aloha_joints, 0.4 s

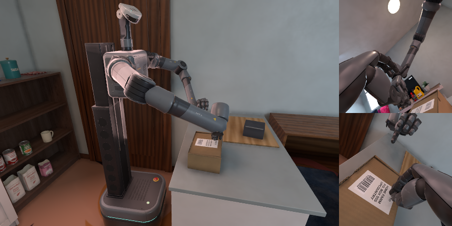R joints 60 69 -86 79 -39 49 90, 557 -196 131, 1 7 -100, 12 99 7, 0, tips 16 45 121, 24 52 125, 6 51 124, -13 53 121. L joints 62 52 -105 94 42 61 18, 485 -26 197, 5 -92 -40, 3 40 -92, 50, tips 16 -14 123, 27 -80 125, 6 -80 124, -16 -80 121. Torso joints 654. Base. Camera 476 -1034 597, -16 91 -37, 99 17 -1
[1.078, 0.915, -1.824, 1.647, 0.735, 1.057, 0.307, 0.52, 0.016, -0.014, 0.123, 0.027, -0.080, 0.125, 0.006, -0.080, 0.124, -0.016, -0.080, 0.121, 1.055, 1.196, -1.493, 1.380, -0.689, 0.859, 1.568, 0.00, 0.016, 0.045, 0.121, 0.024, 0.052, 0.125, 0.006, 0.051, 0.124, -0.013, 0.053, 0.121, 0.654, 0.000, 0.000, 0.000]

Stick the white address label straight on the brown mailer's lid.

[1.077, 0.916, -1.824, 1.647, 0.735, 1.058, 0.307, 0.52, 0.016, -0.013, 0.123, 0.026, -0.080, 0.125, 0.006, -0.080, 0.124, -0.016, -0.080, 0.121, 1.024, 1.455, -1.440, 1.547, -0.651, 0.949, 1.522, 0.40, 0.016, 0.018, 0.123, 0.026, 0.075, 0.125, 0.006, 0.075, 0.125, -0.015, 0.074, 0.121, 0.654, 0.000, 0.000, 0.000]
